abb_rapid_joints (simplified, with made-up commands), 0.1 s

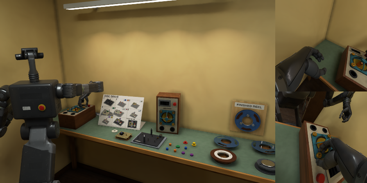R joints 81 36 -91 56 124 -85 -100, 513 -223 158, 1 1 -100, -44 90 0, 28, tips 15 26 124, 24 68 126, 6 68 125, -10 40 66, -21 39 60. L joints 5 23 -9 138 25 -79 67, 404 130 221, 25 -66 -71, -94 -35 0, 29, tips 15 -25 124, 24 -68 125, 6 -69 126, -10 -40 66, -21 -39 60. Torso joints 369. Base. Camera -1505 -610 836, 96 -7 -26, -8 -100 -2
T_ROB_R: MoveAbsJ [81.0,35.8,-91.0,56.4,124.4,-85.2,-100.4], v10, fine, tool0;
T_ROB_R: g_MoveTo 27.6;
T_ROB_R: Set_thumb [14.9,25.6,124.1];
T_ROB_R: Set_index [24.0,68.2,125.8];
T_ROB_R: Set_middle [5.9,68.3,124.9];
T_ROB_R: Set_ring [-9.8,40.5,65.8];
T_ROB_R: Set_little [-21.4,38.9,59.7];
T_ROB_L: MoveAbsJ [5.1,23.5,-9.5,138.4,25.2,-79.0,66.8], v10, fine, tool0;
T_ROB_L: g_MoveTo 29.1;
T_ROB_L: Set_thumb [15.2,-24.7,124.2];
T_ROB_L: Set_index [23.6,-68.3,124.9];
T_ROB_L: Set_middle [6.1,-69.2,125.8];
T_ROB_L: Set_ring [-9.8,-40.1,66.1];
T_ROB_L: Set_little [-21.1,-38.6,60.0];
Set_torso [368.6];
Set_base [0.0,0.0,0.0];

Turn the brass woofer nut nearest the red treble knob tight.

T_ROB_R: MoveAbsJ [81.5,27.4,-91.3,45.3,120.4,-98.6,-119.1], v500, fine, tool0;
T_ROB_R: g_MoveTo 21.7;
T_ROB_R: Set_thumb [14.9,29.6,124.1];
T_ROB_R: Set_index [24.0,61.2,124.8];
T_ROB_R: Set_middle [5.9,64.3,124.9];
T_ROB_R: Set_ring [-9.9,40.5,65.9];
T_ROB_R: Set_little [-20.8,39.1,59.4];
T_ROB_L: g_MoveTo 29.2;
T_ROB_L: Set_thumb [15.2,-24.1,124.2];
T_ROB_L: Set_ring [-9.8,-40.2,65.5];
T_ROB_L: Set_little [-20.8,-38.6,60.0];
